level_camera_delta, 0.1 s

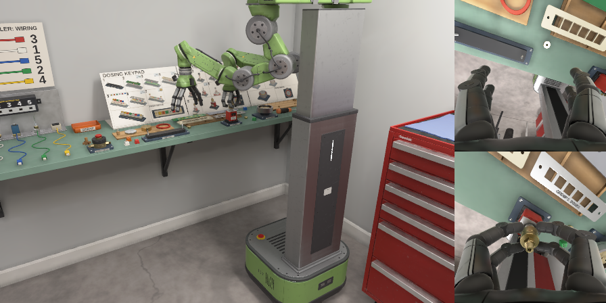R 15 469 1769, 0 100 0, 45 -1 89, 17, tips 19 -16 130, 18 17 131, -18 16 131, -18 -17 130. L -196 420 1624, 0 100 -1, 67 0 74, 126, tips 18 74 147, 18 -74 147, -18 -74 147, -18 74 147. Base. Camera 1407, 0 38 93, 100 1 0

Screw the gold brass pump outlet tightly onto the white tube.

R500499500500449500499t500500500i500500500m500500500r500500500 L500500500500500500500 B500500500
